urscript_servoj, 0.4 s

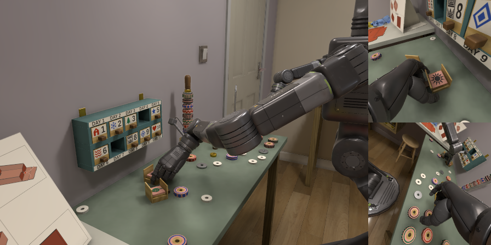R joints 67 79 -86 130 93 -45 -32, 301 -217 132, 0 0 -100, 26 97 -1, 45, tips 15 6 124, 15 88 125, 6 44 74, -10 40 66, -21 39 59. L joints 56 39 -79 83 20 -89 151, 560 327 23, 47 0 -88, 0 -100 0, 44, tips 14 -6 124, 14 -87 125, 6 -43 74, -10 -40 66, -21 -39 59. Torso joints 309. Base. Camera 13 1037 499, 50 -81 -29, -85 -52 -1
servoj([1.1704, 1.3817, -1.4927, 2.2659, 1.6175, -0.7869, -0.5623]) # right
rq_move(136) # right
set_thumb([0.015, 0.006, 0.124]) # right
set_index([0.015, 0.088, 0.125]) # right
set_middle([0.006, 0.044, 0.074]) # right
set_ring([-0.010, 0.040, 0.066]) # right
set_little([-0.021, 0.039, 0.059]) # right
servoj([0.9754, 0.6813, -1.3804, 1.4519, 0.3508, -1.5450, 2.6439]) # left
rq_move(137) # left
set_thumb([0.014, -0.006, 0.124]) # left
set_index([0.014, -0.087, 0.125]) # left
set_middle([0.006, -0.043, 0.074]) # left
set_ring([-0.010, -0.040, 0.066]) # left
set_little([-0.021, -0.039, 0.059]) # left
set_torso([0.309])
set_base([0.000, 0.000, 0.0000])

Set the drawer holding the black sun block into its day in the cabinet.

servoj([0.9676, 0.6657, -1.3809, 1.4176, 0.3418, -1.5231, 2.6437]) # left
rq_move(136) # left
set_middle([0.007, -0.043, 0.074]) # left
set_little([-0.021, -0.039, 0.060]) # left
